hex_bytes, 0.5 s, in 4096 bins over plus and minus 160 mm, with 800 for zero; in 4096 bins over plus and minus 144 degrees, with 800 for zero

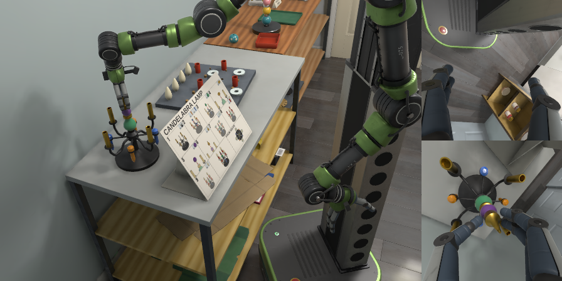R -380 771 1215, 9 96 -25, 32 -26 -91, 30, tips 0 -24 145, 12 23 147, -12 24 147. L 397 1058 865, 39 92 7, 91 -39 16, 126, tips 0 75 145, 12 -74 147, -12 -74 147. Base. Camera 1810, -5 62 78, 100 7 0

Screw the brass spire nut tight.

7DC8057FF8028BC555C20800800800800800800800800800800800800800800800000800800800800800800800800800800800800
